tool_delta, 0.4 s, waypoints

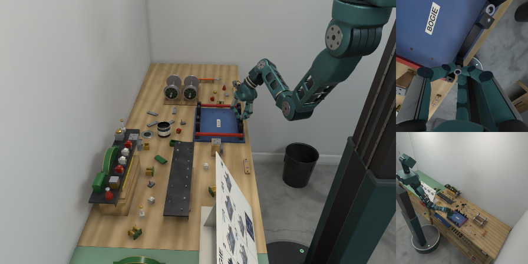R 214 763 1206, 0 100 0, 100 0 -4, 9, tips 0 -23 153, 6 3 153, -8 5 152. Base. Camera 854, 1 58 82, 100 -1 0

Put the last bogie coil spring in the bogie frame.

R498500489500500500491t500504498i495498498m505498497 B500500500
